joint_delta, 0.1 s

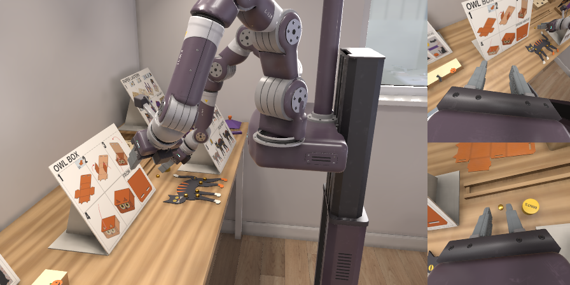R joints 16 47 75 48 160 37 5, 524 -275 850, 72 1 -69, 0 -100 0, 33. L joints 53 12 32 111 -116 -55 -149, 371 327 1134, 54 -51 -67, -69 -72 0, 50. Torso joints 846. Base. Camera 52 1136 1478, 17 -93 -33, -98 -18 0

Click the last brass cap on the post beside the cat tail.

R499524481482496488507500 L499500500500500500500500 B500500500
